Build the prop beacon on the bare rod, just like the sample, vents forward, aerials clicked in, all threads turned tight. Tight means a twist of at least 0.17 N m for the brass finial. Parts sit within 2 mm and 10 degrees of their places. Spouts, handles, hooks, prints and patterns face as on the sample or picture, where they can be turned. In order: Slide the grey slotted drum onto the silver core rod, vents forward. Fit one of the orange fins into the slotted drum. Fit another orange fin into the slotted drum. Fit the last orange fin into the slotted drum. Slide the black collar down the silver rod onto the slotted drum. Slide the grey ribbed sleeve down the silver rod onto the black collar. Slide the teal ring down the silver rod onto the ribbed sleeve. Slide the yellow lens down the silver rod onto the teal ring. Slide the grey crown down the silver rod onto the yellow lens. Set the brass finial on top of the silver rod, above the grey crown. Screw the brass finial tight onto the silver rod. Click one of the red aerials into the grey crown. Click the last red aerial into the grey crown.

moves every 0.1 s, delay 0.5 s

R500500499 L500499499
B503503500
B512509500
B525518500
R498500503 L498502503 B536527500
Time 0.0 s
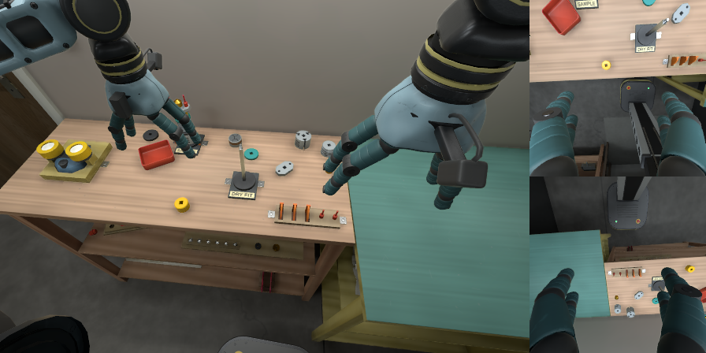C553 R539562295500600500401500515112t519434631i519566631m481566631r481434631e608520265 L452580332500600500599500485112t519566631i519434631m481434631r481566631e392538287

B544534501
B548537501
B548536501
B544533500
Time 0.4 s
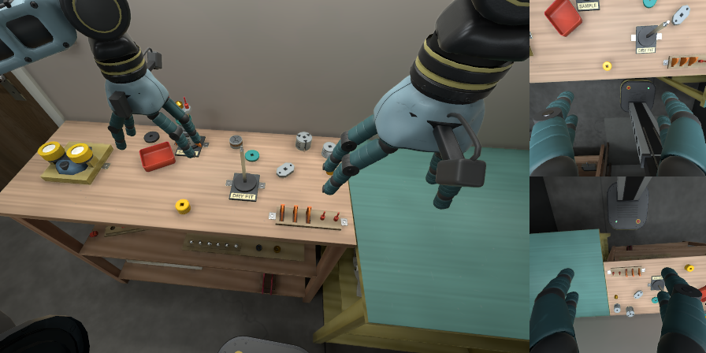C552 R539562296500600500401500515112t519434631i519566631m481566631r481434631e607520266 L452580334500600500599500485112t519566631i519434631m481434631r481566631e392538288

B537528500
B527521500
B515511500
hold
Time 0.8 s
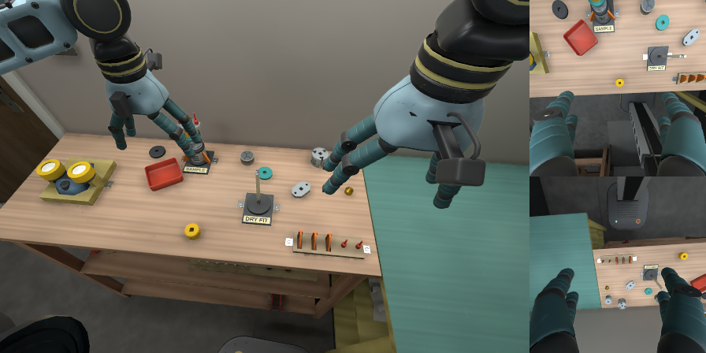C553 R539562295500600499401500515112t519434631i519566631m481566631r481434631e610520261 L453581332500600499599500485112t519566631i519434631m481434631r481566631e395538283

hold
hold
hold
hold
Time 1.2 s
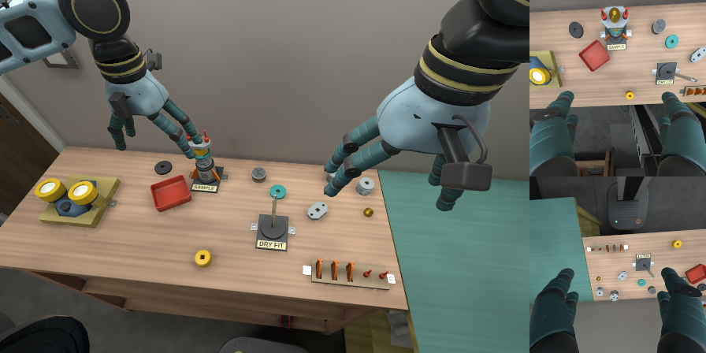C553 R539561294500600499401500515112t519434631i519566631m481566631r481434631e609520263 L453581331500600499599500485112t519566631i519434631m481434631r481566631e393537285

hold
hold
hold
hold
